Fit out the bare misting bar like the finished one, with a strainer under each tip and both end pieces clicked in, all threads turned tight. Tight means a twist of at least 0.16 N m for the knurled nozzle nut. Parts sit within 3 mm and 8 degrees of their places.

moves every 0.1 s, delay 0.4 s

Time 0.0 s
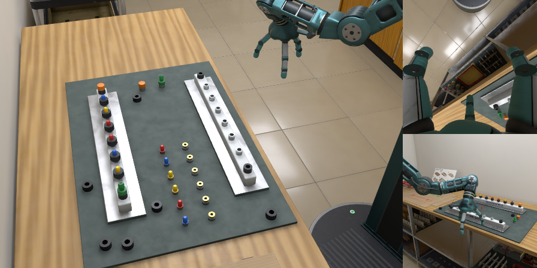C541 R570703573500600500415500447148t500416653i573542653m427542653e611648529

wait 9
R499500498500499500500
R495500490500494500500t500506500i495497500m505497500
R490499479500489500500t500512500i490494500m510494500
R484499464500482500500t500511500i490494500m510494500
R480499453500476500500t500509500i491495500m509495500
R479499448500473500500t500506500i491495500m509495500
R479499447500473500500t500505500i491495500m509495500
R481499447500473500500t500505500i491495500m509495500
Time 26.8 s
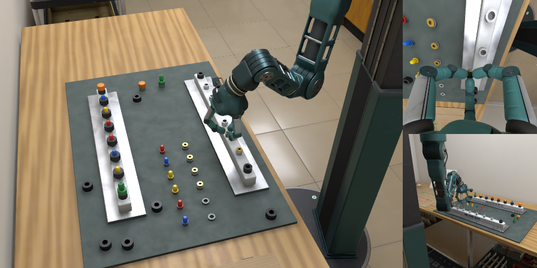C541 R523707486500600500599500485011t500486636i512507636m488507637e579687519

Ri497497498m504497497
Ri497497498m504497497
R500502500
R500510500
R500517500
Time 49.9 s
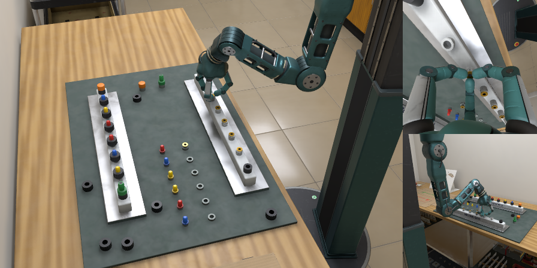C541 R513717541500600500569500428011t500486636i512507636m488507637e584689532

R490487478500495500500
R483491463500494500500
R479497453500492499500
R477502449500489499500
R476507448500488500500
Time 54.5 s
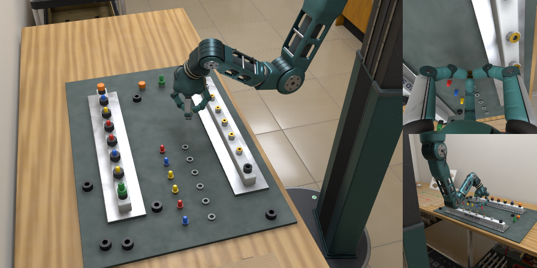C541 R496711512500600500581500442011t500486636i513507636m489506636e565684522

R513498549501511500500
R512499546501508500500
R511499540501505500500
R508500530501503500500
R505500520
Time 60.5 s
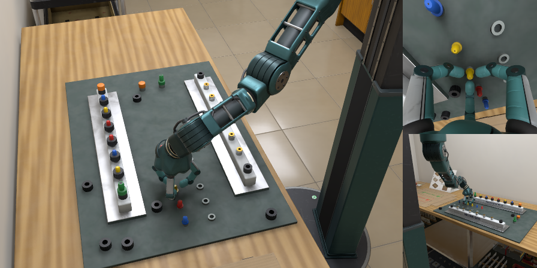C541 R486728451500600500579500439024t500480636i518510636m482510636e546659486

Rt500505500i496498500m504498500
hold
Ri496498500m504498500
Rt500504501i496497500m504498500
Ri496497500m504498500
Rt500504500i496497500m504498500
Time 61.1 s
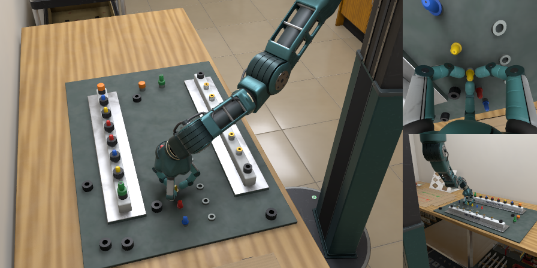C541 R486730451500600500579500439020t500482636i516509637m484509636e546659486

Rt500505500i495497500m504497500
Rt500501499i498499499m502499499
Rt500502497i496498496m504498496
Rt500503496i495497495m505497495
R500496500
R500487500t500503498
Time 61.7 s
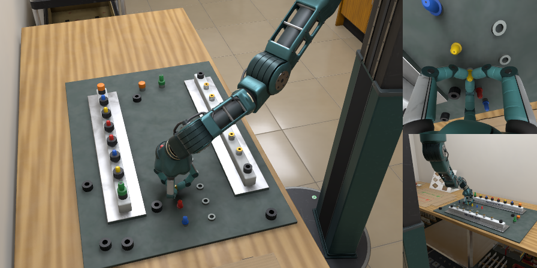C541 R486729451500600500579500439009t500488637i511506637m489507637e546659486

R504477502500499500500
R510470506500496500500
R519468512500491500500
R528471518500486500500
R536476522501482500500
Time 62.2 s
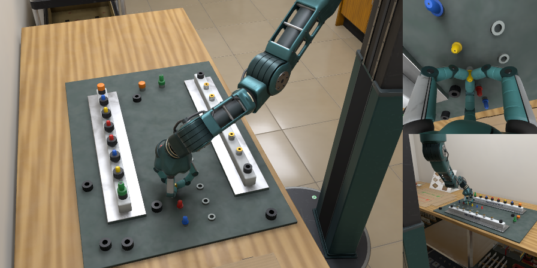C541 R486727451500600500579500439008t500488636i510506636m489506636e546659486

R541482525501479500500
R545487528500476499500
R548491529500475499500
R547494529501477499500
R545497528501482499500
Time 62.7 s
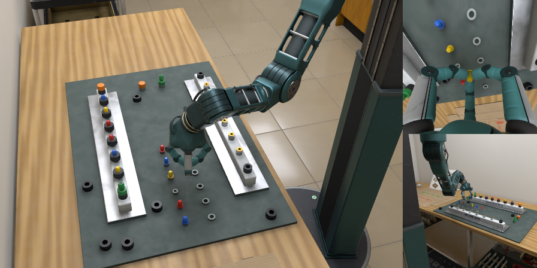C541 R497712458499600500589500455008t500488636i510506636m489506636e558673496

R540499524500487499500
R529500517500493500500
R518501511
R508501505501499499500
hold
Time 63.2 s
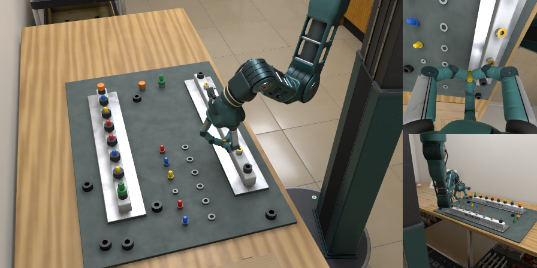C541 R519707471500600500600500491008t500488636i510506636m489506636e576685513

hold
hold
R500507499
R500514499
R501516499
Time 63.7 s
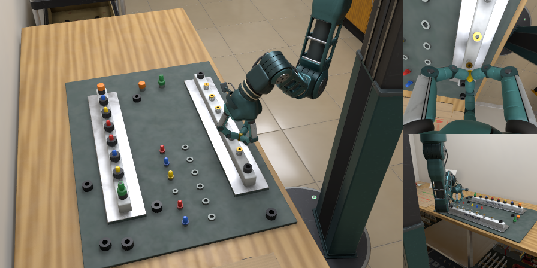C541 R531707478500600500600500501008t500488636i510506636m489506636e583688520

R500514500
R500512500
R500509500
hold
Rt500502499
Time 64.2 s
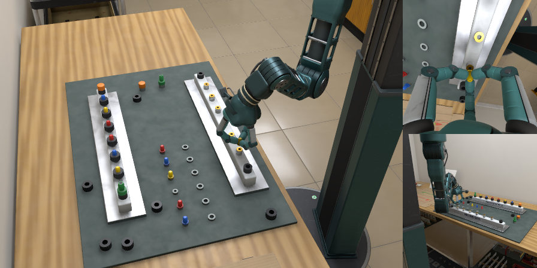C541 R531712478500600500600500501008t500488636i510506636m489506636e584688521

hold
hold
R500500501500502500500t500501499i498498498m502499498
R500500500500503500500t500500499i499500500m501500500
R500500500t500499500i501500500m499500500
